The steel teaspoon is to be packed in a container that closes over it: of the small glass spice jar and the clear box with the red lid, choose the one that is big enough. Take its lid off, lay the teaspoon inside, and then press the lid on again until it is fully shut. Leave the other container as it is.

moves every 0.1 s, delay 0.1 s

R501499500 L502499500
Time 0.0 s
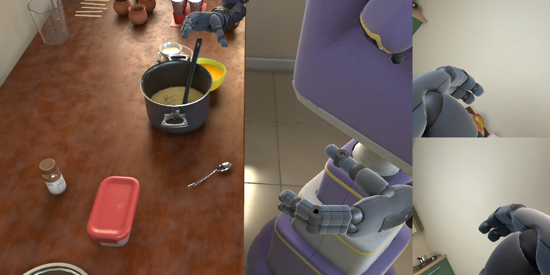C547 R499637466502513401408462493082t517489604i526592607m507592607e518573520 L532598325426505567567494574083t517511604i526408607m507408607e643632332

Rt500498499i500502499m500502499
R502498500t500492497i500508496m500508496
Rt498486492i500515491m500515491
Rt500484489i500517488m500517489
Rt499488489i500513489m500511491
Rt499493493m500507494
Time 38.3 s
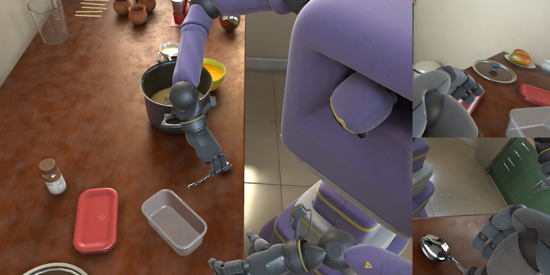C547 R503702413500600500554500416019t517524605i526559606m507559606e501632497 L513685344444558559573500569083t517511604i526408607m507408607e619648298

R502513501t500499500i500499500m500501500
R502513501500501500500t500504499i500497499m500499499
R501511501t500499500i500499500m500500501
R501509500t500503500i500497500m500499500
R501506500t500503500
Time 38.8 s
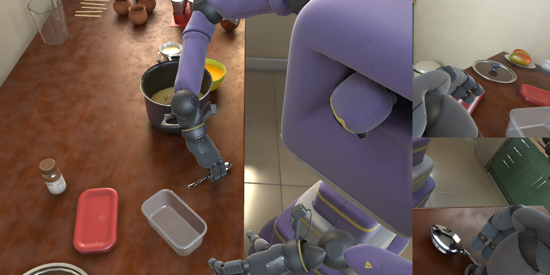C547 R503709413500600500552500415016t517525605i526557606m507557606e502635496 L513685344444558559573500569083t517511604i526408607m507408607e619648298

R501503500t500498501i500500501m500500501
Rt500496501i500501501m500501501
Rt500495501
Rm500502501
Rt499495501
Rt499495501i500502501m500503501
R501501501t499495501
R501500501i500502500
Ri500501500
R501500502m500503500
Rt500504500i500495500m500496500
R501499501t500505500m500495500
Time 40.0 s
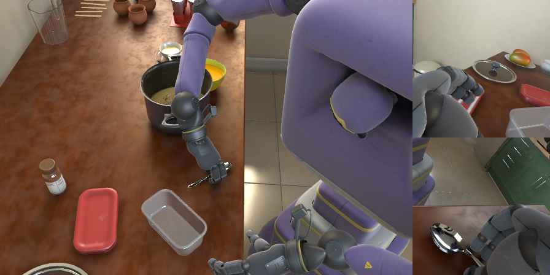C547 R503709413500600500552500415019t517522606i526558607m507558607e502636495 L513685344444557559573500569083t517511604i526408607m507408607e619648298

Rt500506500i500495500m500495500
Rt500506500i500495500m500495500
R502499500t500506500i500495500m500495500
Rt500507500i500495500m500495500
Rt500507500i500495500m500495500
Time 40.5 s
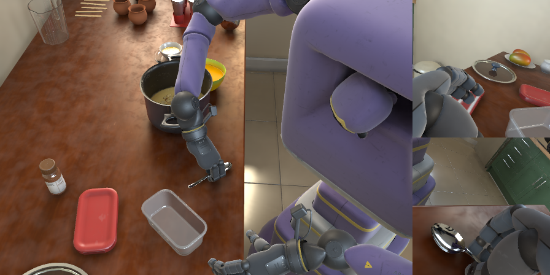C547 R503709413500600500552500415006t517528606i526550607m507550607e502636495 L513685345444558559573500569083t517511604i526408607m507408607e619648298

Rt500504498i500499499m500499499
Rt501507497i500497498m500499499
Rt501509497i500496498m500498499
Ri500495498m500497499
hold
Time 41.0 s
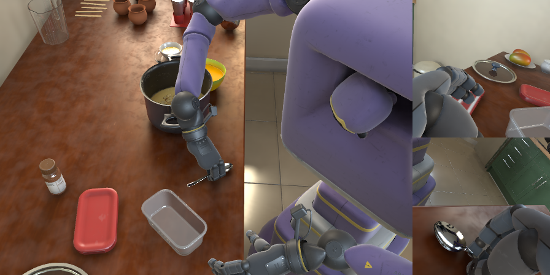C547 R503709413500600500552500415002t517531606i526548607m507548607e502636495 L513685344444558559573500569083t517511604i526408607m507408607e619648298

hold
hold
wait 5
R501497501
R501494501
R501489500
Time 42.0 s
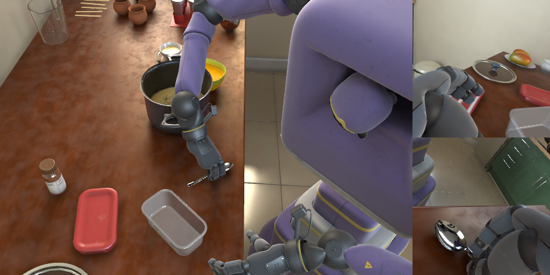C547 R503709414500600500552500415001t517531606i526548607m507548607e502635496 L513685344444558559573500569083t517511604i526408607m507408607e619648298

R501485499
R501480500
R501475500
R500471500
R500470500500501500500
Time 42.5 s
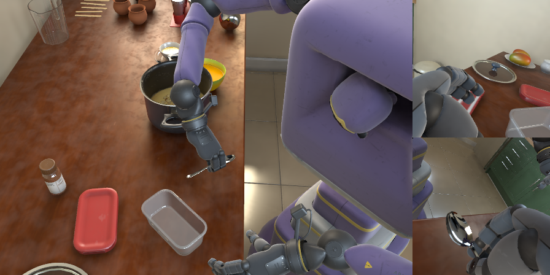C547 R503699413501600500552500415000t517532606i526548607m507548607e501630498 L513685344444558559573500569083t517511604i526408607m507408607e619648298

R499473497500504500500t499505498i500496498
R497478493500506499500t499504499
R495485489499510497500
R493491486499514497500i500497499
R492495484500516497500
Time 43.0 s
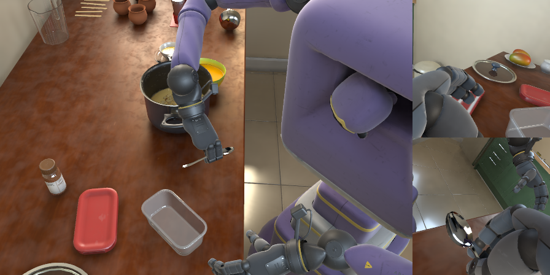C547 R501688410503600499541498409000t517531606i526547606m507547606e500625499 L513685344444558559573500569083t517511604i526408607m507408607e619648298

R491497482499517496500
R491498482499517496500
R491498482500517496500
R491497482499517496500
R491498482499517497500
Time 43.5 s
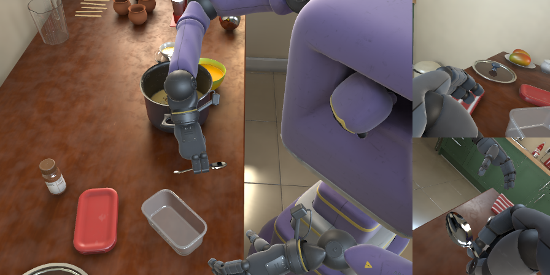C547 R496687400511599497510495401001t517531606i526548607m507548607e499630495 L513685345444558559573500569083t517511604i526408607m507408607e619648298

R491498483499517497500
R491497483499517496500
R492497482500517496500
R492498483500518496500
R491498483499518497500
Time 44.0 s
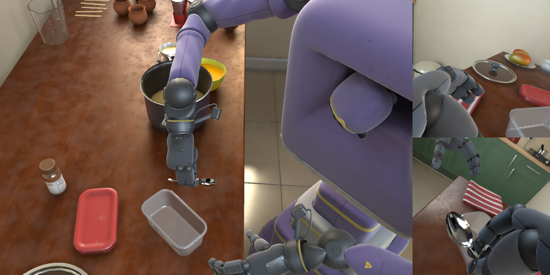C547 R491686390516598491477495403000t517531606i526548607m507548607e499637489 L513685344444558559573500569083t517511604i526408607m507408607e619648298

R491497483499517497500
R491497483499517496500
R491497483499517496500e500513482
R492498483500517496500t498505498e500513481
R493498483500517496500
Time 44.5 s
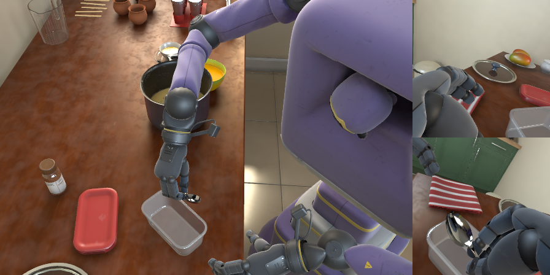C547 R485686380519597484447497415000t517531606i526548607m507548607e500644481 L513685344444558559573500569083t517511604i526408607m507408607e619648298

R493497484499516497500
R494498487499513498500
R496498491500509498500
R498498495500506499500
R500498498
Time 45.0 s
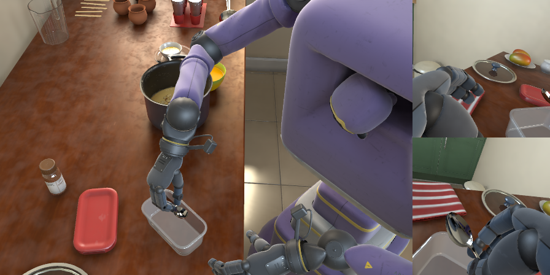C547 R481685372520596479428500430000t516532606i526548607m507548607e501651472 L513685344444557559573500569083t517511604i526408607m507408607e619648297

hold
R501499500
hold
hold
R502501501501498501500
R502504501502497502500
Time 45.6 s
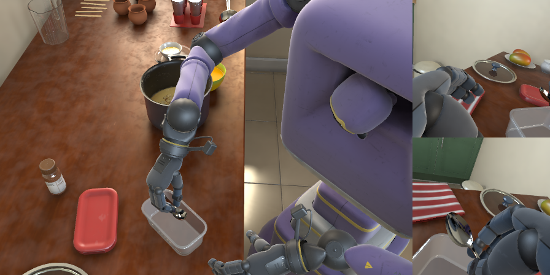C547 R481686372520596479428500431000t516532606i526548607m507548607e501651471 L513685344444557559573500569083t517511604i526408607m507408607e619648297

R502508501503495503500
R503513500503494503500
R503518500503495503500
R502521501502496503500
R502521501
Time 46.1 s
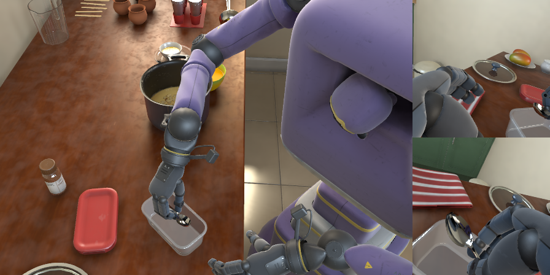C547 R482693372516598486434500425000t516532606i526548607m507548607e501652470 L513685344444557559573500569083t517511604i526408607m507408607e619648298

R502518501t499503499i500498499m500498499
R501513500t500501500i500499500m500499500
R501507500t500499500i500501500m500501500
Rt500497500i500504500m500504500
Rt500496500i500505500m500505500
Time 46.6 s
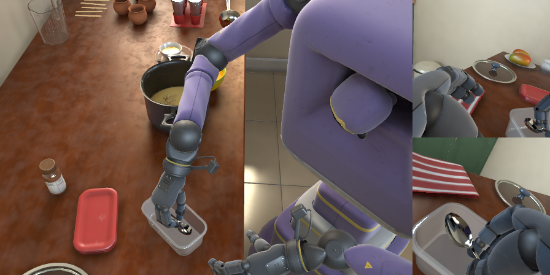C547 R482701373516598486435500424003t517530606i526549607m507549607e504655470 L513685344444557559573500569083t517511604i526408607m507408607e619648298

hold
Rt500499500
R501497500
hold
hold
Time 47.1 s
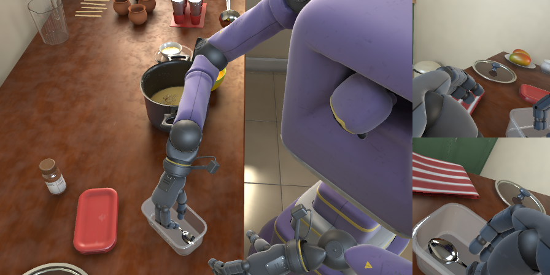C547 R482701372516598486435500424010t516527606i526553607m507553607e504655470 L513685344444557559573500569083t517511604i526408607m507408607e619648298

hold
R500495501
R500491501
R501486501
R501481500
R499477500500501500500
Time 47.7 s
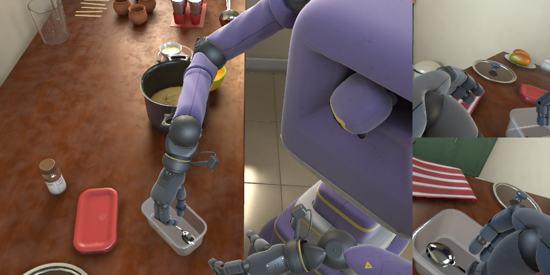C547 R482697373516598486435500424010t516527606i526553607m507553607e503654470 L513685344444557559573500569083t517511604i526408607m507408607e619648298

R497475501500502500500t500495500i500505500m500505500
R492479502500505500500t500483500i500517500m500515500
R485484503500509500500t500472500i500527500m500522501
R477490504500512500500t501468499i500534499m500534499
R469495506500515500500t501467493i500538491m500538491
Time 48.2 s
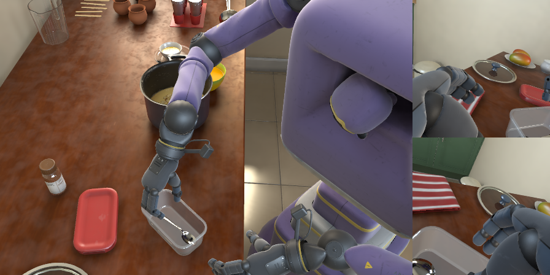C547 R475686374514598484426500433061t517502607i526578608m507578608e500651470 L513685344444557559573500569083t517511604i526408607m507408607e619648298

R464497507500516500500t499471488i500531488m500531488e495496493
R460498507500516500500t499479486i500521487
R458499507500517500500m500510492
R459500507500517500500t501494495
R461501507501516500500t501498498
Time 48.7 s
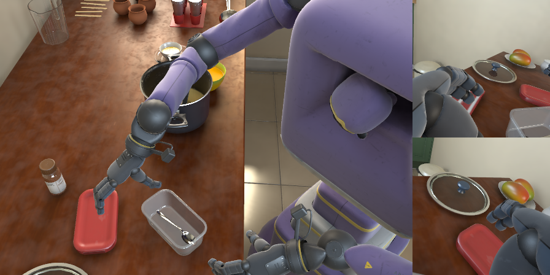C547 R454686377509598481410500457082t516471592i526611594m507611594e498649467 L513685344444558559573500569083t517511604i526408607m507408607e619648298

R464504507501515500500
R470510505500514501500
R476514504500513501500
R482517504500510500500
R487516502500508500500
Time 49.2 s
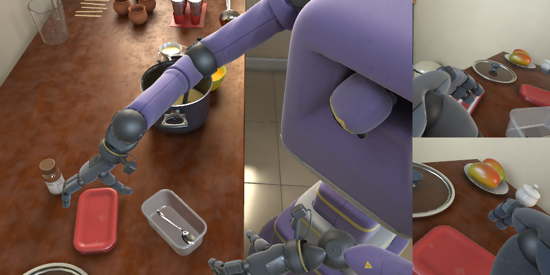C547 R436692380504598480402501482082t517470591i526612593m507612593e497650458 L513685344444558559573500569083t517511604i526408607m507408607e619648298

R492512501500506501500
R496507501500503501500
R499503501
hold
hold
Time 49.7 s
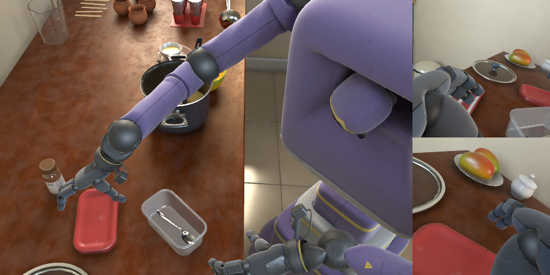C547 R432697380502598479401500489082t517470591i526612593m507612593e498651454 L513685344444557559573500569083t517511604i526408607m507408607e619648298

hold
R501500499501500500500
R501504498
R501508496502500500500
R502512494503499501500
R502515494503499501500
R501516496t500502503i500494505m500494505
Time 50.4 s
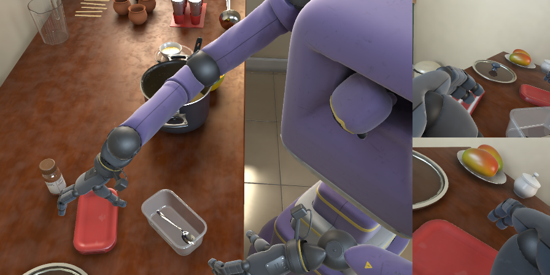C547 R432701378502598482401500489082t517470591i526612593m507612593e499652450 L513685344444558559573500569083t517511604i526408607m507408607e619648298

R501513497501499500500t500509508i500488509m500488509
R501509499t500511509i500488509m500488509
R502505500t500509506i500488508m500488508
R502503501
Rt500504502i500495503m500495503
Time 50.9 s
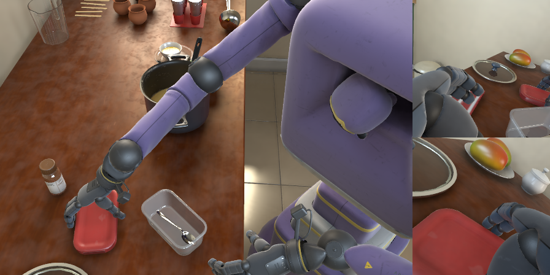C547 R432708377502599485401500488082t517480600i526599603m507599603e500653446 L513685344444557559573500569083t517511604i526408607m507408607e619648298

Rt500505502i500496501m500498500
Rt500509502i500486502m500493501
Rt500521505i500476502m500488502
Rt501526506i500474502m500487502
Rt500526506i500471502m500484503
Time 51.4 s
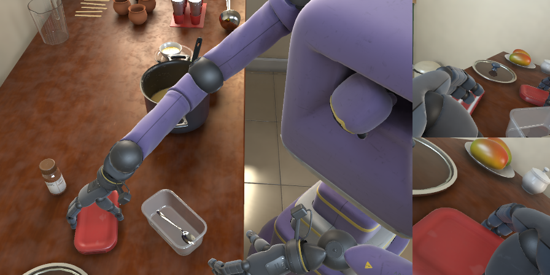C547 R432709377502599485401500488082t518484601i526593605m507593605e500653446 L513685344444557559573500569083t517511604i526408607m507408607e619648298

Rt500531505
Rt499525505i500477502m500488502
Rt499519505i500482502m500491502
Rt498514503i500484502m500491502
Rt498516504i500482502
Rt498515503i500482502
Rt498514503i500482502
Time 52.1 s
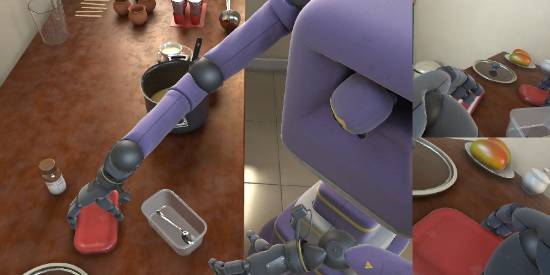C547 R432708377502599484401500488082t518485602i526593606m507593606e500653446 L513685344444557559573500569083t517511604i526408607m507408607e619648298

R501498501t497513503i500483502
R500495501
R500491501t497512503
R502485501
R504479501499498500500
R505475502499495500500t498511502i500484502m500491501e493493512
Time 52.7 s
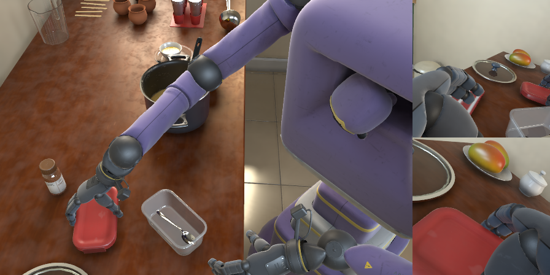C547 R432704377502599484401500487082t517484602i526593606m507593606e499652448 L513685344444557559573500569083t517511604i526408607m507408607e619648298

R508471504499492500500e492491517
R512470504499490500500t499510502m500491502e493492519
R517474506499487500500t498511502i500481502m500489502
R521480508499486499500t498514503i500478502m500487502
R526486509499485499500t498517503i500477502
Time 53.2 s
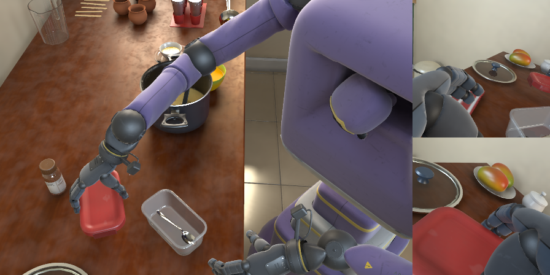C547 R439690379505598484405500469082t517486602i526594606m507594606e496649459 L513685344444557559573500569083t517511604i526408607m507408607e619648297

R530491510499483499500t498518504i500476502m500486502
R532494510498482499500t498520504i500475502
R531495510498483499500
R528495509499485500500t499521504
R524495508499487500500i500476502
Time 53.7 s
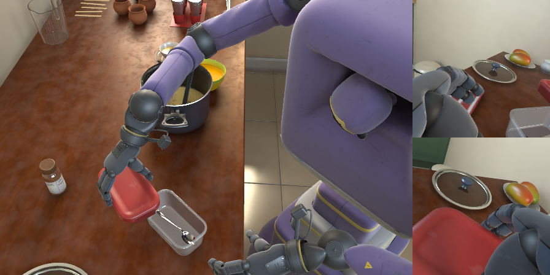C547 R456687385512598484419500441082t517485602i526593606m507593606e498646474 L513685344444557559573500569083t517511604i526408607m507408607e619648297

R518497506499491499500t499520504
R512498504500494499500
R506498502500497500500
Rt499518504i500477502m500488502
Ri500478502
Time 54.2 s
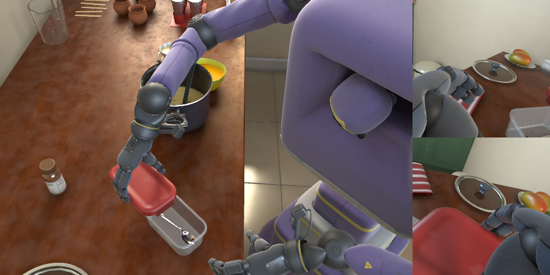C547 R462686387514598485428500431082t517485602i526593606m507593606e498644480 L513685344444558559573500569083t517511604i526408607m507408607e619648297

Rt499517503
R502498499t499516503i500479502m500489502
R506499494501500499500t499515503
R512501488501500497500t498513503
R519503482502500496500
R524504477503499495500t498512502i500480502
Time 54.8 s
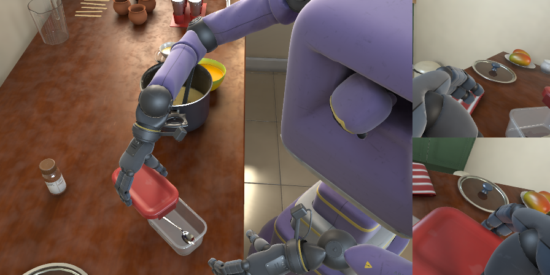C547 R465687384517598486428502431082t518485603i526594606m507594606e498645478 L513685345444558559573500569083t517511604i526408607m507408607e619648297

R526504475502499495500t498512502m500489502
R524504477502500495500t498511502i500481503m500490502
R518506483502500496500m500489502
R512507490t497512502i500479502
R507507495
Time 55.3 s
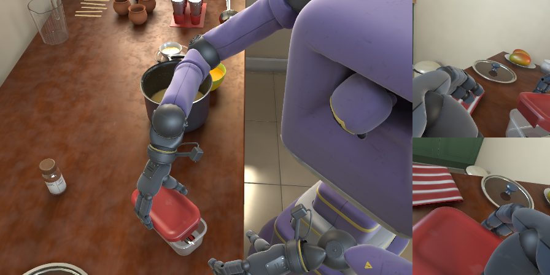C547 R477691372526596490429512431082t517486602i526594606m507594606e500652466 L513685344444557559573500569083t517511604i526408607m507408607e619648297

R506507496t498513503i500478503m500488503
R505504497t498514503i500477502m500487502
R504501497t498516503i500477502
R504500497501500501500
R504500498502499502500m500489502
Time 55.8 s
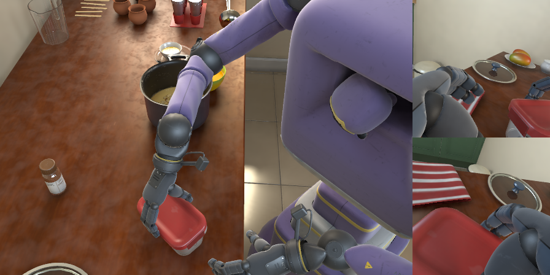C547 R479694370526596490429512431082t517485602i526593606m507593606e501653464 L513685344444557559573500569083t517511604i526408607m507408607e619648297

R503500499502499502500t498516504
R503500500502500503500
R503500502502500502500
R503500503
R503499503t499516504i500480502m500490502
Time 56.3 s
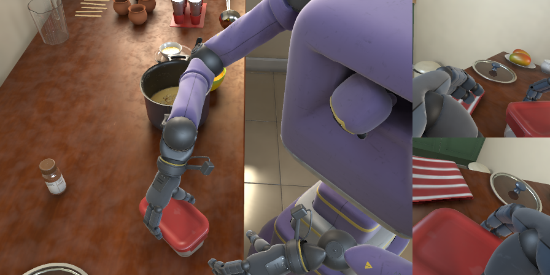C547 R481695370522597494429512431082t516484602i526592606m507592606e501654463 L513685344444557559573500569083t517511604i526408607m507408607e619648297

R503499503499500501500t499515504i500481502m500491502
R503500503498500503500t500513503i500482502
R503501503497500504500t499512503i500483502m500492501e502500507
R502502502496500505500t499511502
R501503501495500505500t499510502i500483502 L501499500
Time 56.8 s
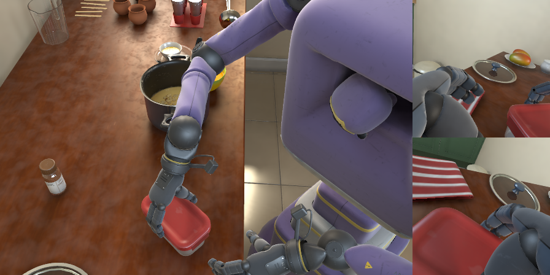C547 R482695371518598491429507430082t517484602i526593606m507593606e502654466 L513685344444557559573500569083t517511604i526408607m507408607e619648298

R501503501496500504500t499509502
R501501501t498511503i500480503m500490502
R501500500t498515504i500478502m500489502
Rt498517504i500477502m500489502
Ri500479502
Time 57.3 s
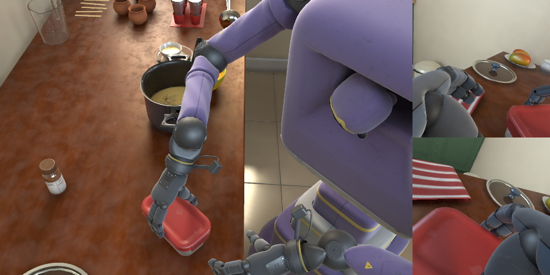C547 R482697371513598487429500430082t517484602i526592606m507592606e503655468 L513685344444557559573500569083t517511604i526408607m507408607e619648298

Rt499516504i500480502m500491502
Rt499513503i500481502m500491501
Rt498512503i500482502m500492501
R501500501t498511502i500483502
R501501501
R501503500t498510502
R501504500t498513503i500479502m500490502
R501505501t498516504i500477502m500488502
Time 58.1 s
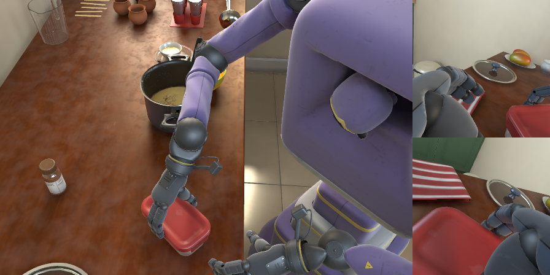C547 R482697371513598486429500430082t517485602i526593606m507593606e504655468 L513685344444557559573500569083t517511604i526408607m507408607e619648298

Rt499519504i500475502m500488502
R501505501t499520505
hold
Ri500477502
Rt498517504i500480502m500491501
Rt498512503i500484502m500494501
Rt498507502i500488502m500496501
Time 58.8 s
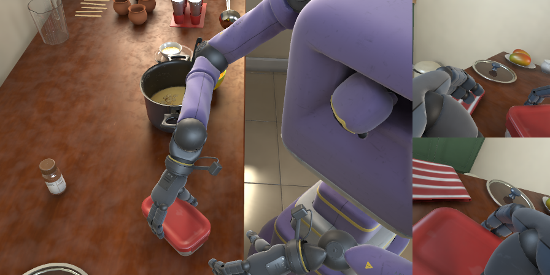C547 R482698371513598486429499430082t517483602i526592606m507592606e504655468 L513685344444557559573500569083t517511604i526408607m507408607e619648298

R501503501t498505501i500489502
R501502501t498510502i500484502m500493501
R501499501t498514503i500482502m500492501
R502496501t498518504i500478502m500490501
R501494501t498521505i500475502m500488502
R501491501t499522505i500474502m500487502
R501492500t499523505
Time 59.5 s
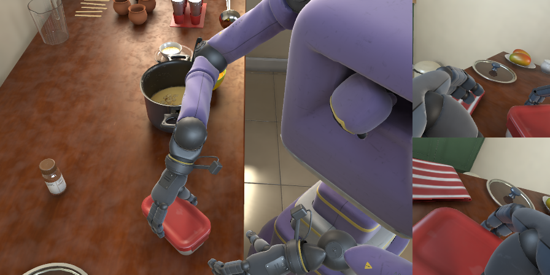C547 R482696371513598487429500430082t517484602i526592606m507592606e503655468 L513685344444557559573500569083t517511604i526408607m507408607e619648297

R501494500t499520505i500477502m500490502
Rt499516504i500481502m500492501
Rt499512503i500484502m500494501
Rt499509502i500486502m500495501
hold
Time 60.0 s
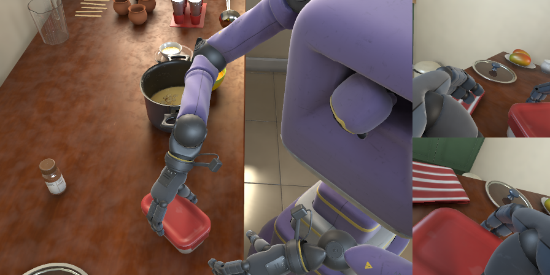C547 R482695371513598487429500430082t517484602i526593606m507593606e503654468 L513685344444557559573500569083t517511604i526408607m507408607e619648297

Rt499509502i500483502m500493501
Rt499512503i500480502m500491501
R498498501500502500500t499514503i500479502m500490501
R494498501500505500500t499515503i500478502
R489498502500508500500t499516504m500490502
R485498504500512500500i500478502
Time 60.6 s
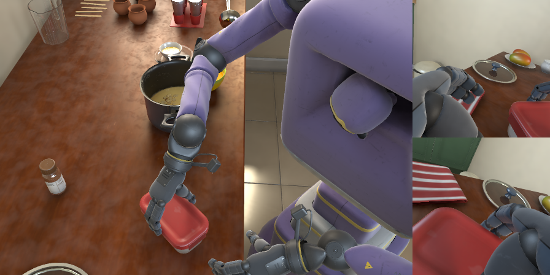C547 R480695371513598486425501434082t517485602i526593606m507593606e503655467 L513685344444557559573500569083t517511604i526408607m507408607e619648298

R481498505500515500500
R477497505500517501500
R476497505500517501500
R476497505500517500500t499515503i500480502m500492501
R477498505500517500500
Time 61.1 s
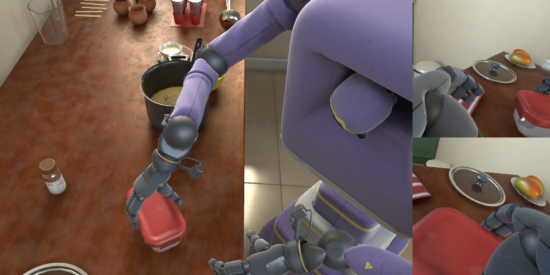C547 R467694374508598483409500458082t517484602i526592606m507592606e504656464 L513685344444557559573500569083t517511604i526408607m507408607e619648298

R477498505500517500500t499513503i500481502
R477498505500517500500t498512503
R478497504500517501500i500479503e497499485
R479497504500517501500e496498485
R480499504500515500500
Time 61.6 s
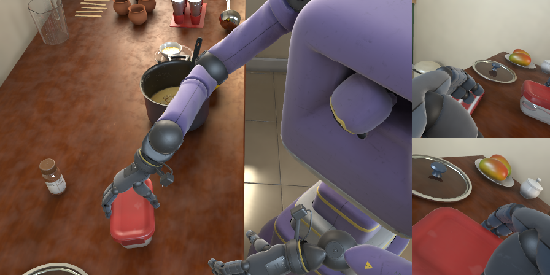C547 R455694376503598481401500487082t517484602i526593606m507593606e504657458 L513685344444557559573500569083t517511604i526408607m507408607e619648298

R484501504501512500500
R490502502501508500500t499512503i500481502m500492501
R495503501500505500500
R498504501
R500503501
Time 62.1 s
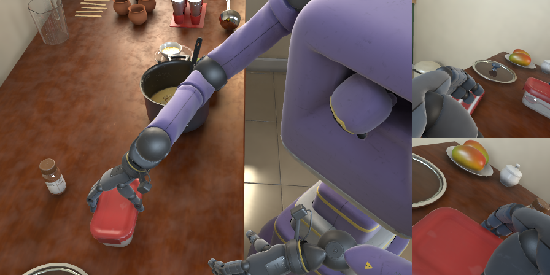C547 R447696377499598482400501507082t517484602i526593606m507593606e503657453 L513685344444557559573500569083t517511604i526408607m507408607e619648297

R501502501
hold
Rt499511502i500482502m500493501
hold
R501499500
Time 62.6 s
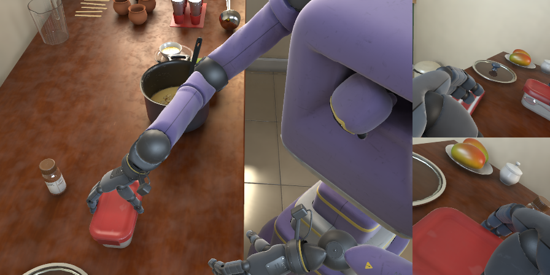C547 R446697377499598481400500508082t517484602i526593606m507593606e503657452 L513685344444557559573500569083t517511604i526408607m507408607e619648297

Rt500509503i500484503
R501499500t499503501i500495501m500498500
Rt500499499i500501499m500501499
Rt500498498i500504498m500504498
Rt499496497i500505497m500505497
Rt502489492i500516488m500512491
